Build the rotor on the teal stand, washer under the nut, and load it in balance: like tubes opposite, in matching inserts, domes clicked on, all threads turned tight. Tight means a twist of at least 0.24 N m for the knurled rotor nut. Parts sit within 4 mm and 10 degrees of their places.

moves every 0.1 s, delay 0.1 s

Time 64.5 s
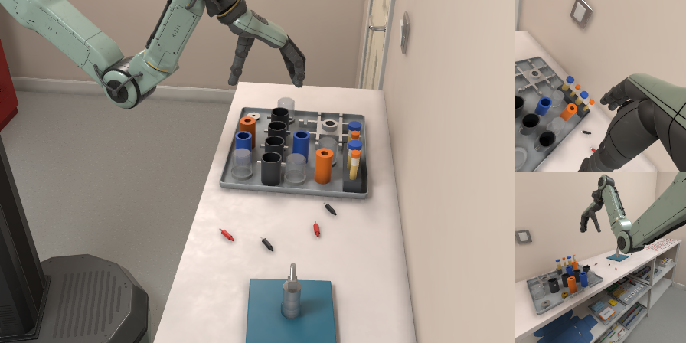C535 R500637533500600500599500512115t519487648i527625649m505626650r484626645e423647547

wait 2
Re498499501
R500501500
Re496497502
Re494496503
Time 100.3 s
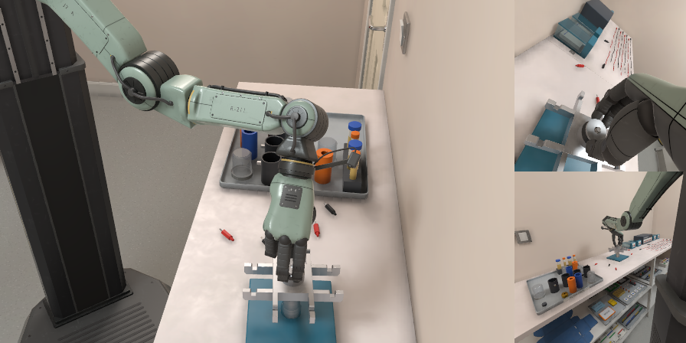C535 R511684436496600499475499403031t519530649i531580650m508579650r486552568e442627508

hold
Rt501509498i499494499
Rt501510498
Rt501508499i499495499
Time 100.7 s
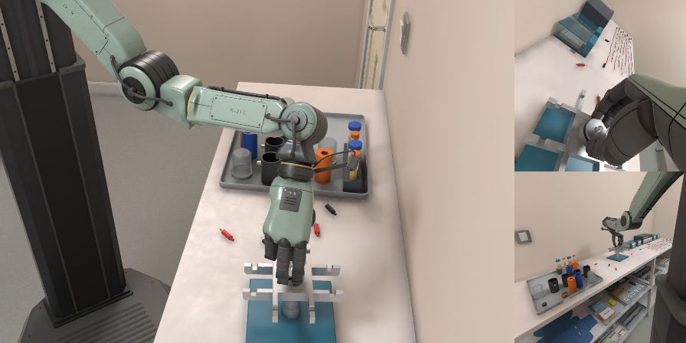C535 R511685435497600499475498403031t519530649i531580650m508579649r486552568e442627508

Rt500502500i500498500m500499500
Rt500499500i500500499m500501500
Ri500501500
Rt500499500i500501500m500501500
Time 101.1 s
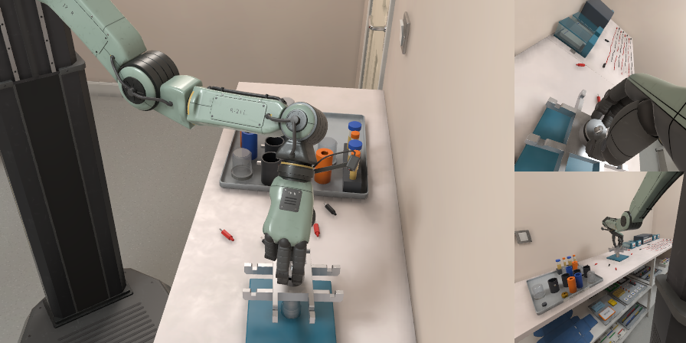C535 R512685435497600499475498403032t519529649i532581650m508580649r486552568e442627508

Ri500501500m500501500
Rt501497500i500503500m500504500
Rt501493499i500508499m500508500r500499503
Rt500492499i499508499m500509500r500499506
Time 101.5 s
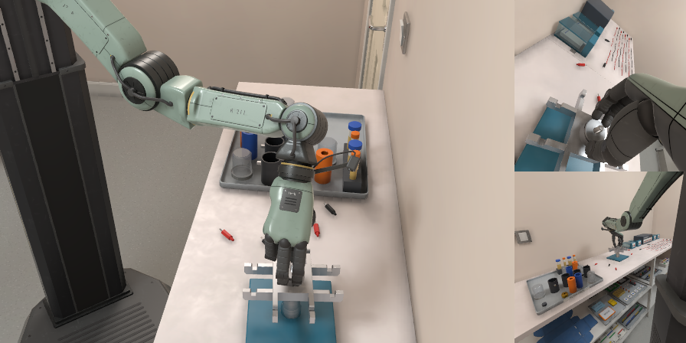C535 R512685436497600499475499403036t519527649i532583650m508582649r486552568e442627508

Rt500496500i499505500r500499506
Rm500502500r500499506
Rt500501500r500498505
Rt500501500r500498505
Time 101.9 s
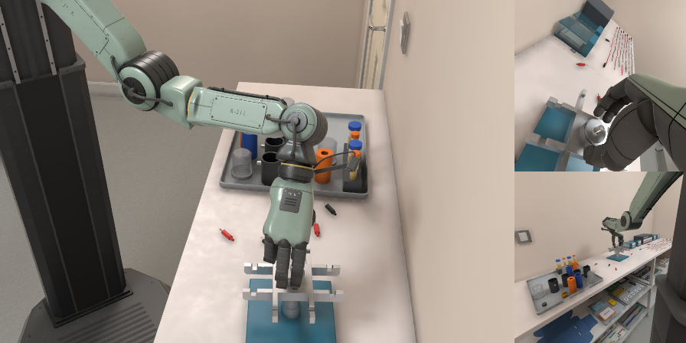C535 R512685436497600499475499403051t519521649i531591650m508591649r487550575e442627508

hold
hold
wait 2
R500499500
R500497500
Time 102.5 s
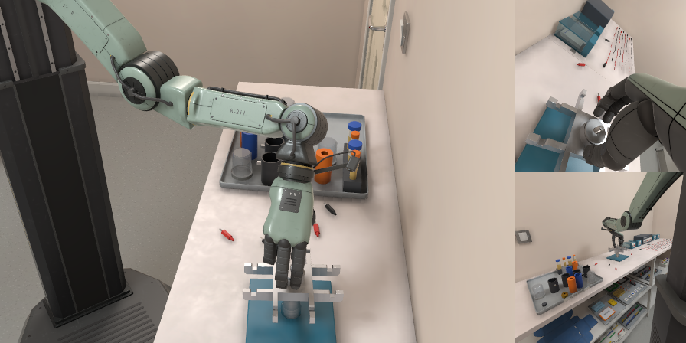C535 R512685436497600499475499403050t519522649i531591650m508590649r487548580e442627508

R499487502500499500500
R499477505500497500500
R498473514500493500500
R496474523500489501500
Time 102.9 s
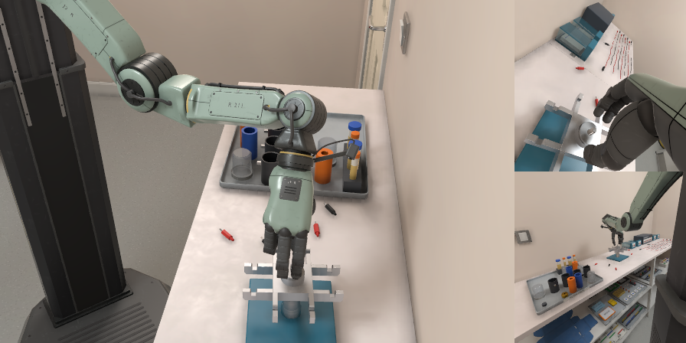C535 R511677438497600499481498402050t519522649i531591650m508590649r487548580e439630510

R494480529500486501500
R494487535500484501500
R495495539501482501500
R494500540501481501500
